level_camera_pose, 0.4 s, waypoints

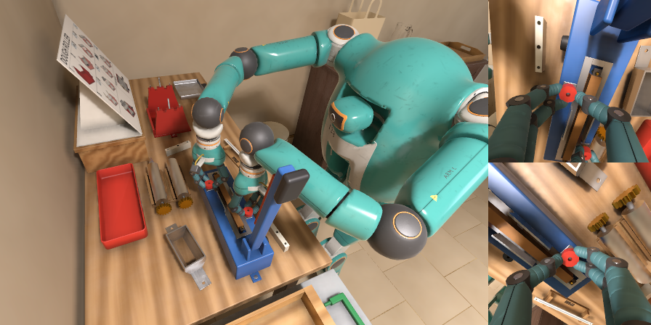R -61 560 520, 0 100 0, -95 0 30, 13, tips 0 -17 144, 12 14 146, -12 12 146. L 46 560 429, -1 100 -1, -83 -1 -56, 12, tips 0 15 144, 12 -18 146, -12 -10 145. Base. Camera 654, 5 67 74, 100 -7 0
R485640380500600500405500530013t500500500i500500500m500500500 L512640357499600499417499444012t500500500i500500500m500500500 B500500500

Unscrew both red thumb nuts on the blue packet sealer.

R485640380500600500415500448000t500536477i500470485m500472485 L513640357499600499493499400000t500465477i500534483m500521489
